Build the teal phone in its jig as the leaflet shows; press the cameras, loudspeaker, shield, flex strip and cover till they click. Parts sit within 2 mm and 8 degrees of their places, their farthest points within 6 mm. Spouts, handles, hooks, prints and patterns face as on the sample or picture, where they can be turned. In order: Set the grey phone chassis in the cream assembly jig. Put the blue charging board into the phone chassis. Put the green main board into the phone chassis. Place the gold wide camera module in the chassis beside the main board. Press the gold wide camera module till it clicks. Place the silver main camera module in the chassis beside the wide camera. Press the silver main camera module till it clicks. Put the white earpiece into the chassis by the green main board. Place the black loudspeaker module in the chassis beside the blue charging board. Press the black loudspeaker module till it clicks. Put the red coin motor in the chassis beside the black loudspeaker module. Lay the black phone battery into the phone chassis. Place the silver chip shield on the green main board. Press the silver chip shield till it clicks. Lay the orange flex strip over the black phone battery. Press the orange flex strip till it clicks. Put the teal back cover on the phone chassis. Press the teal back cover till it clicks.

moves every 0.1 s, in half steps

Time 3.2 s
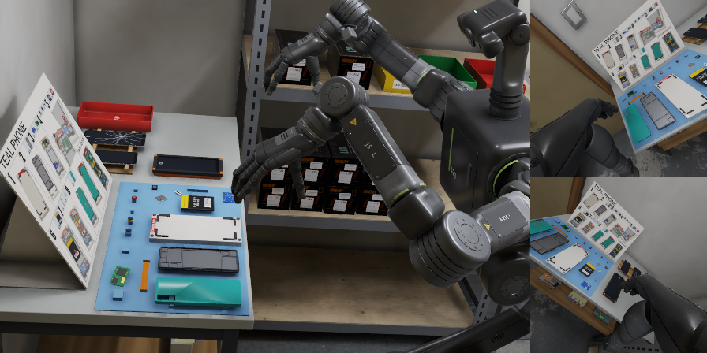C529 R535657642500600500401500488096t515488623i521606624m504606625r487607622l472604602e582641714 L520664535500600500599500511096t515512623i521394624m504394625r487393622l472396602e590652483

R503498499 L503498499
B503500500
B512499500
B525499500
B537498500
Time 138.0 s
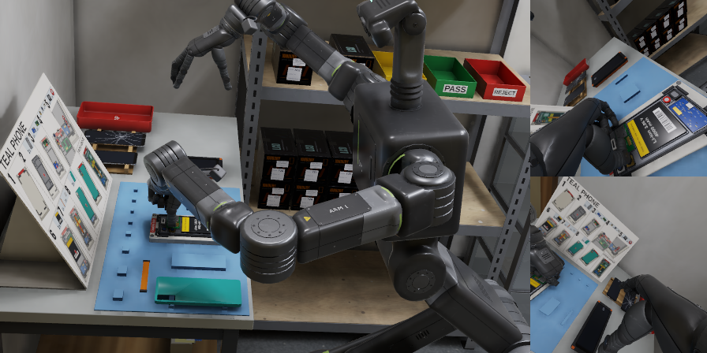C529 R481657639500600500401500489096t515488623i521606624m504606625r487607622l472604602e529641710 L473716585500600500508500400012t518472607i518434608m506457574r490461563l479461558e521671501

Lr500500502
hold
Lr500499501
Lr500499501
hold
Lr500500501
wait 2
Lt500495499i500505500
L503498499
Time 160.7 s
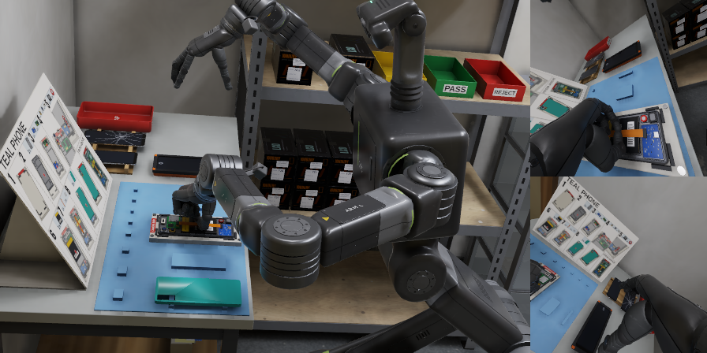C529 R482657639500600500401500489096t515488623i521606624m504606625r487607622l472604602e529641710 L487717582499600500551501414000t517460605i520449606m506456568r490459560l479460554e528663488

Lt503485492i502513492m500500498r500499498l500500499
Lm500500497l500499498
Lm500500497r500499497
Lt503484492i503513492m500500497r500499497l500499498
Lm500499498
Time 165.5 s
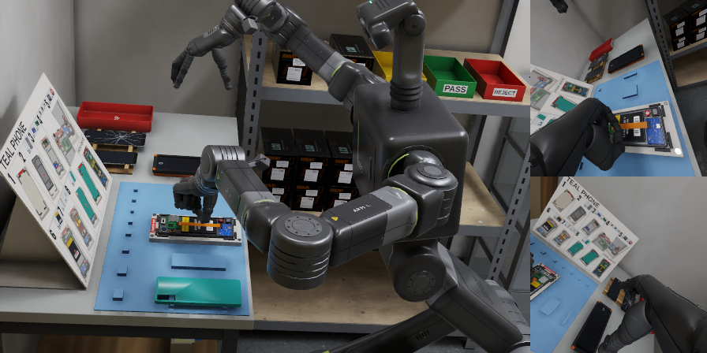C529 R481657639500600500401500489096t515488623i521606624m504606625r487607622l472604602e529641710 L488710576500600500551500414000t516459606i519449607m507455563r490457556l478458551e532660484

Lt503489494i502510494m500499498r500499498l500499498
Lt502495497i501506497m500499497
Lt501500499i500501499m500499498r500499498
Lm500501502r500500501l501501501
L503500499i501500499m500501505r500501503l501502503
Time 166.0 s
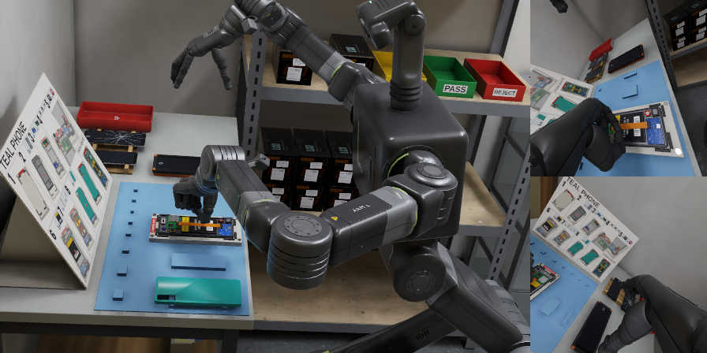C529 R482657639500600500401500489096t515488623i521606624m504606625r487607622l472604602e529641710 L488710576500600500551500414000t517460606i519449607m507455562r490457555l478458550e532660484

Lt501499499m500501505r500502504l501502504
Lm500501504r500501504
Lm500501503r500501502l500500502
Lr500500501
Lt501500501i500500502
Lt501509510i498490512m500500501r500500501
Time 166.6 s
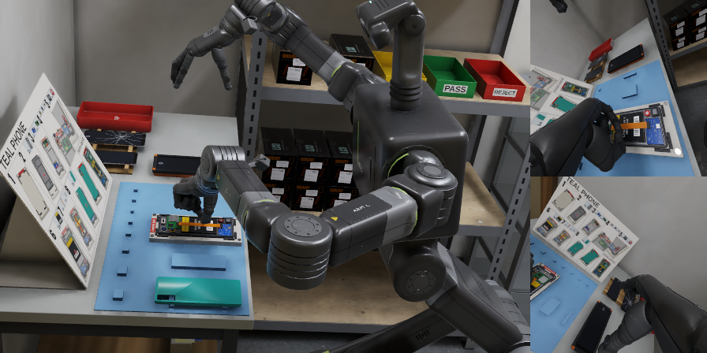C529 R481657639500600500401500489096t515488623i521606624m504606625r487607622l472604602e529641710 L488710576500600500551500414000t517460606i520448608m507456568r490458560l478459554e532660484

Lt499525518i496468519m500500503r500500502l501501501
Lt497542516i495453513m500500505r500502503l501501503
Lt498538507i497460502m500500506r500502504l501502503
Lt500525500i499479497r500501504l500502503
Lt500512498i500492498l500500502
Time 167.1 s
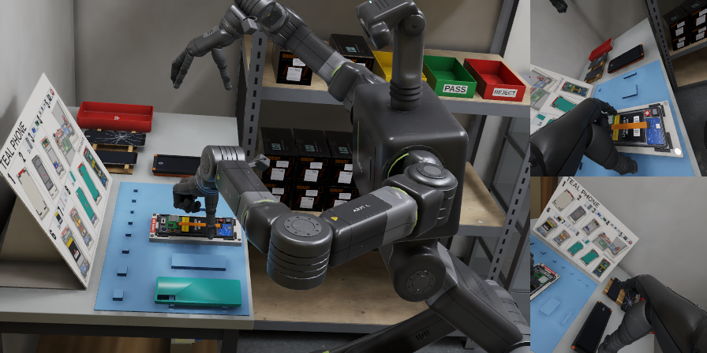C529 R481657639500600500401500489096t515488623i521606624m504606625r487607622l472604602e529641710 L488710576500600500551500414065t516507624i515396624m507457574r490460564l479462558e532660484

Ll500500501
Lt499502499l500499501
L502498489500502500500t499496501i500505502
L502498473500506500500t500495501e518496483
L505498449500512500500t500494501
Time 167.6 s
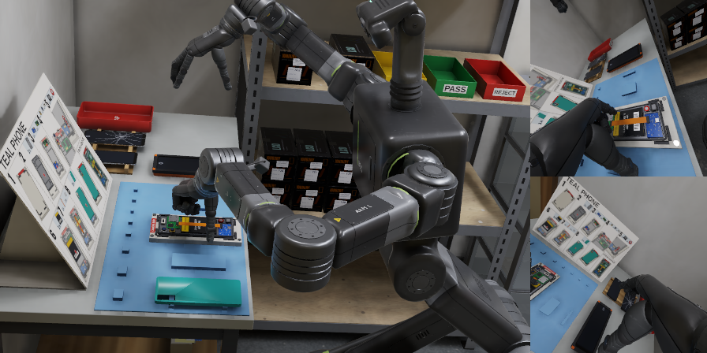C529 R481657639500600500401500489096t515488623i521606624m504606625r487607622l472604602e529641710 L488710574500600500550500413066t515508624i515398625m507457575r490460566l479461559e533659482

L508498425500520500500t500497501i500502501
L510502406500526500500t500491502i500509502m500500498r500500499
L512500395500528500500t500499500i500502500m499500500r500500501
L513500391500530500500t500496501i500502501m500500499r499500500
L511498390500532500500t500487501i500509501m500500498r500499498l500500498
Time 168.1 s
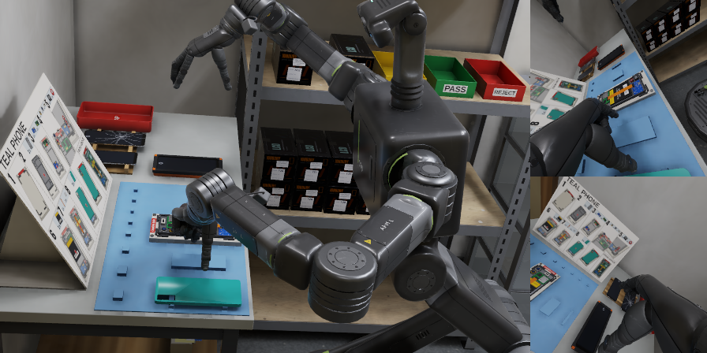C529 R481657638500600500401500489096t515488623i521606624m504606625r487607622l472604602e529641710 L490710548499600500527500404055t515501626i515406627m506456574r490460566l479461559e548663470

L511498394500530500500t501474501i501523501m500500497r500500497l501500497e548502471
L510498403500528500500t501474499i501524500m500500497r500500497
L508502421498522499500t500516497i500485497m500500503r500500502l500500502
L507508446498516499500t499525498i499475497m500500502r500500502l500500502
L503506469m500500503r500500502
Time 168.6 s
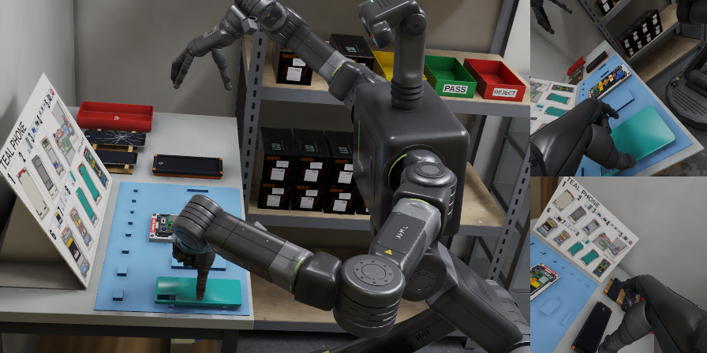C529 R482657638500600500401500489096t515488623i521606624m504606625r487607622l472604602e529641710 L492711527500600500508500400054t515500625i515405626m506457573r490460565l479461559e557664465

L501502487500504500500r500500501l500500501
hold
hold
hold
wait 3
L502498504
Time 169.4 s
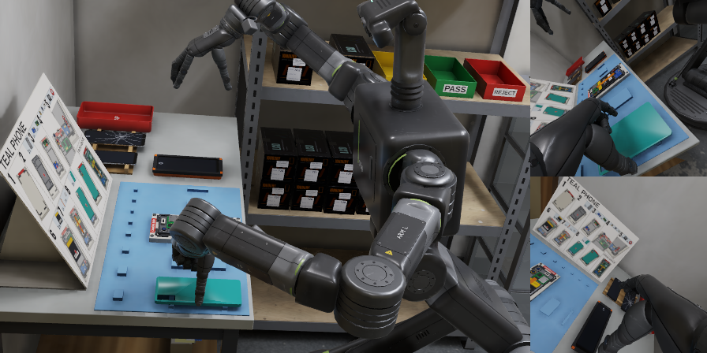C529 R482657638500600500401500489096t515488623i521606624m504606625r487607622l472604602e529641710 L492712527500600500507500400060t515504625i515402625m506457574r490460566l479461559e558664465

hold
hold
hold
L502506501
L502514501
L502518501
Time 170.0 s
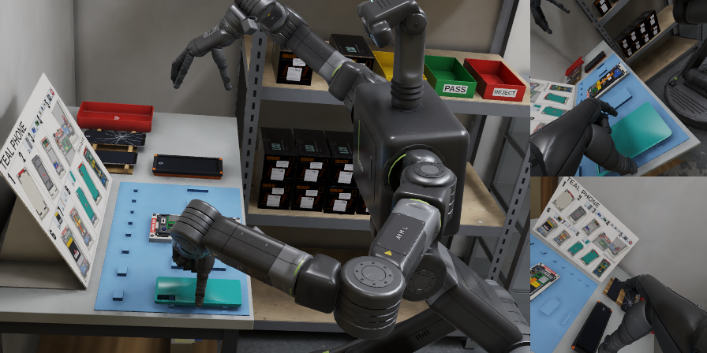C529 R482657638500600500401500489096t515488623i521606624m504606625r487607622l472604602e529641710 L492713527500600500507500400060t515504625i515402625m506457574r490460566l479461559e557665465

L502514501
L502510501
L502506501
hold
hold
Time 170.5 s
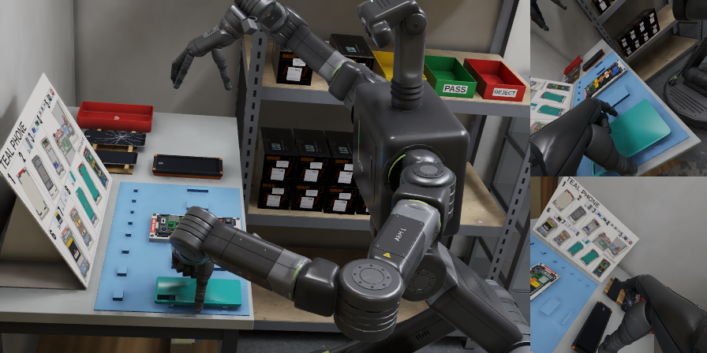C529 R482657638500600500401500489096t515488623i521606624m504606625r487607622l472604602e529641710 L492716527500600500507500400060t515504625i515402625m506457574r490460566l479461559e557666465

L502498501
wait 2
Lt500496500i500506500
L501498498
Lt500496500i500505500
Lt500496500i500505500
Lt500496500i500506500
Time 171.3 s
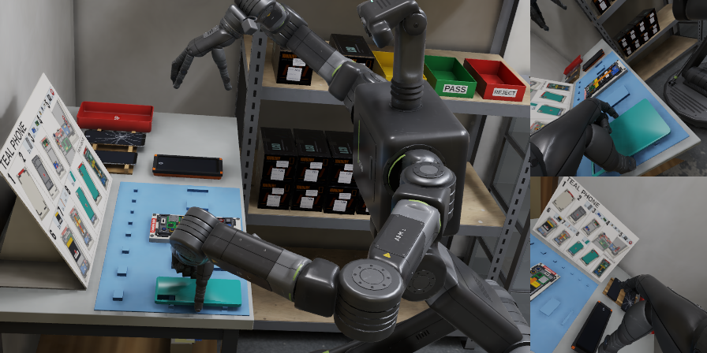C529 R481657638500600500401500489096t515488623i521606624m504606625r487607622l472604602e529641710 L492716527500600500507500400051t515499625i515409625m506457574r490460566l479461559e557666465

Lt500496500i500505500
Lt500498500
L502496501t500492501i500508501m500500498r500500498l500500499
L502492501t501486500i501514500m500500497r500500497l501500497
L502484501t501485500i501514500m500500497
L501474505t500485500i501515500m500500497r500500497l501499497
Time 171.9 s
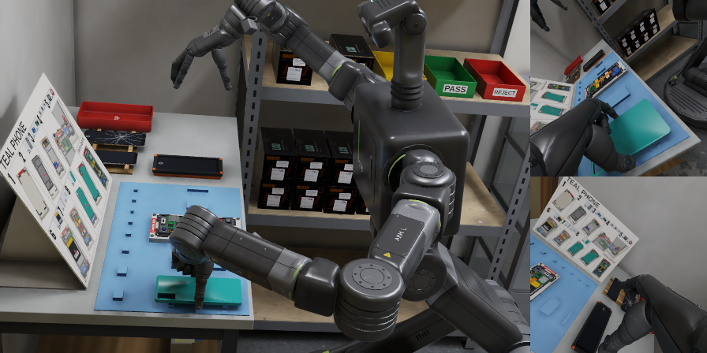C529 R481657638500600500401500489096t515488623i521606624m504606625r487607622l472604602e529641710 L492715527500600500507500400047t516497625i515412626m506457572r490460563l479461557e557666465

L501468514m500500497r500500497
L499474544t500485500m500500497r500500497l500500498e474486512
L494484571m500500497r500500497l500500498
L492492594
L492496603m500500497r500499497l500499498
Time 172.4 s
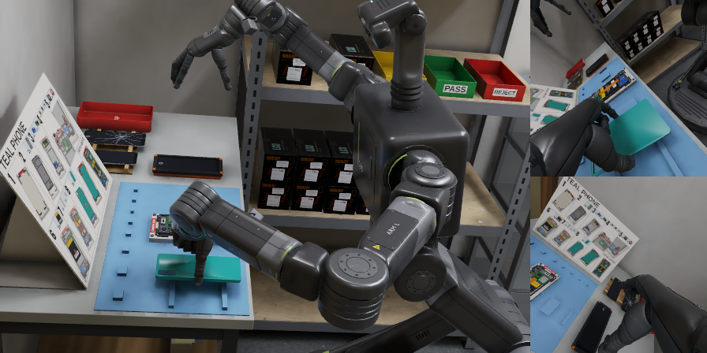C529 R481657638500600500401500489096t515488623i521606624m504606625r487607622l472604602e529641710 L491710540500600500507500400047t515497625i515412626m506456567r491460559l479460554e550664469

L492498605e438496544
L490498604m500500497l500499498e438492549
L492498605m500499498r499499499e436494555
L490498604e439498559
L491498595e443496559
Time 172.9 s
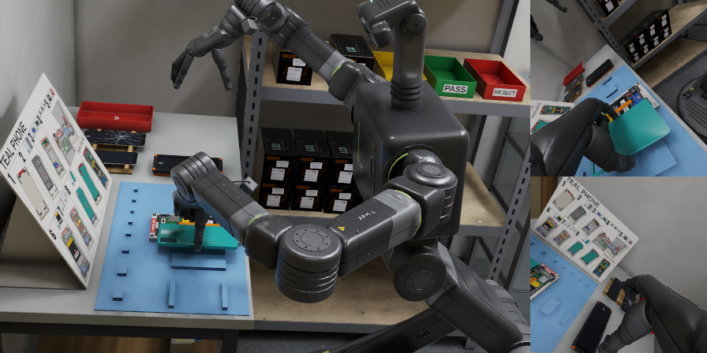C529 R481657639500600500401500489096t515488623i521606624m504606625r487607622l472604602e529641710 L488710567500600500507500400048t515497625i515412626m506456563r490458556l478459551e534662482

L493498585m500499499r500498499l500499500
L498506562
L499506537
L501506514
hold
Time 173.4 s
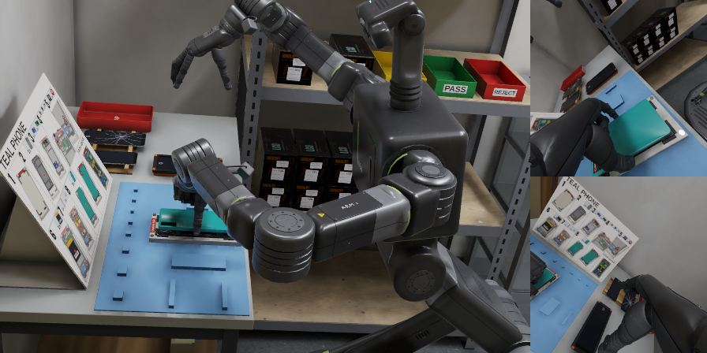C529 R481657639500600500401500489096t515488623i521606624m504606625r487607622l472604602e529641710 L486711582500600500507500400048t515497625i515412626m506455562r490457556l478458551e526663491

hold
L501498498
hold
hold
L503498499
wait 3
L502498497
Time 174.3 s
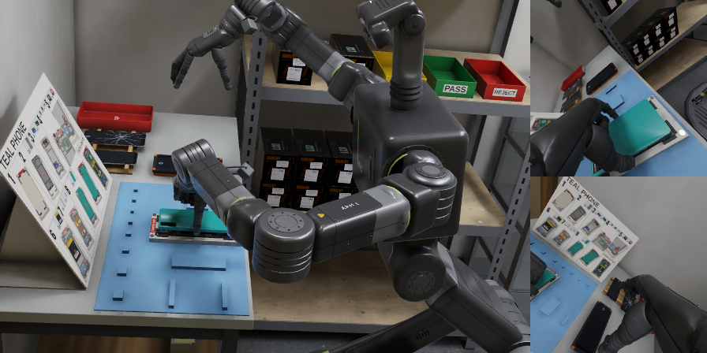C529 R481657639500600500401500489096t515488623i521606624m504606625r487607622l472604602e529641710 L486712582500600500507500400048t515497625i515412626m506455562r490457556l478458551e526663491

hold
hold
hold
L503502499498498499500
L501506498499498497500
L501506498
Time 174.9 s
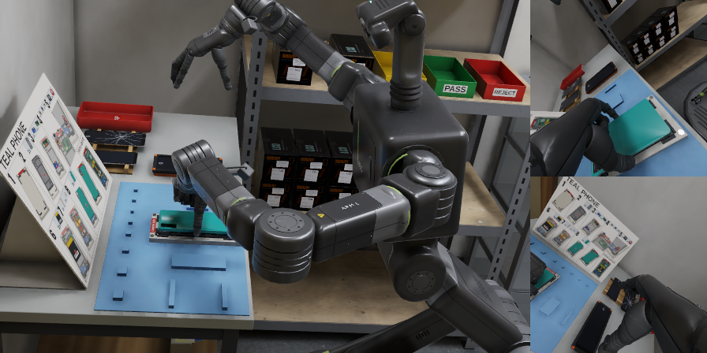C529 R481657639500600500401500489096t515488623i521606624m504606625r487607622l472604602e529641710 L486712581501600500508500400048t515497625i515412626m506455562r490457556l478458551e526663491

L501504498
hold
L503500499
hold
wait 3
L503500499499500502500
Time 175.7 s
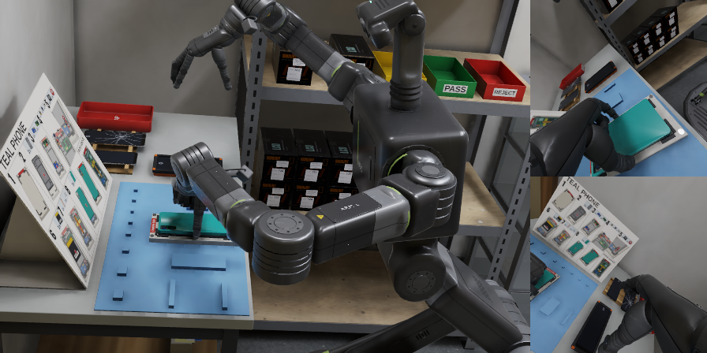C529 R481657639500600500401500489096t515488623i521606624m504606625r487607622l472604602e529641710 L486713581501600500508500400048t515497625i515412626m506455562r490457556l478458551e526664491

L503502499
hold
hold
L501498498
Lt502485500
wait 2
L504498498
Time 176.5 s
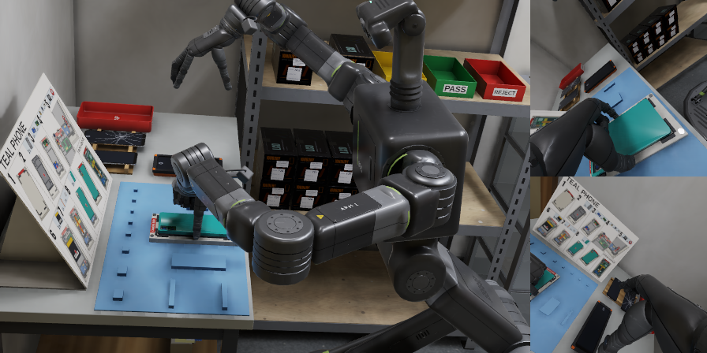C529 R481657639500600500401500489096t515488623i521606624m504606625r487607622l472604602e529641710 L486714581501600499508499400048t515497625i515412626m506455562r490457556l478458551e526664491

hold
L503498499
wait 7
L501498498501500498500
hold
L500498500
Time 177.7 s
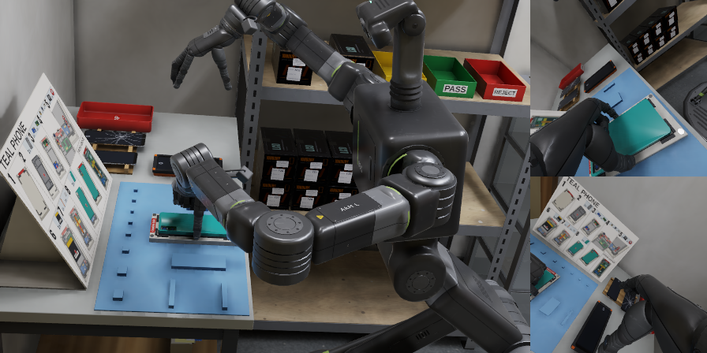C529 R481657639500600500401500489096t515488623i521606624m504606625r487607622l472604602e529641710 L486714581501600500508500400048t515497625i515412626m506455562r490457556l478458551e526664492

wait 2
L501498498
hold
L500498496
L502498497
L504498498
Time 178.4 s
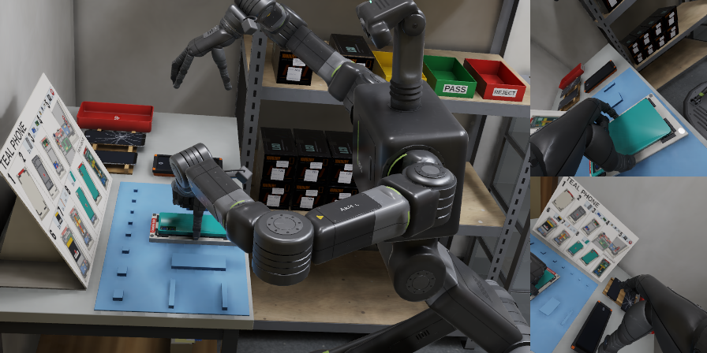C529 R481657639500600500401500489096t515488623i521606624m504606625r487607622l472604602e529641710 L486714581501600500508500400048t516497625i515412626m506455562r490457556l478458551e526664492

hold
L503498499500502500500
hold
L502498501
L500498500
hold
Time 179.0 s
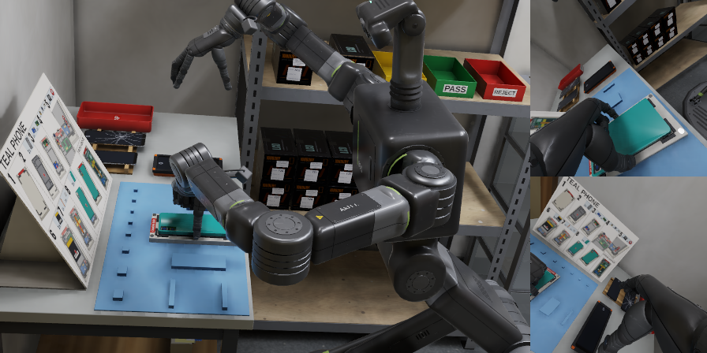C529 R481657639500600500401500489096t515488623i521606624m504606625r487607622l472604602e529641710 L486714582501600500507500400048t516497625i515412626m506455562r490457556l478458551e526664492

L499498497502498501500
L502498497
Lt500485500
L504498498
hold
L503498499
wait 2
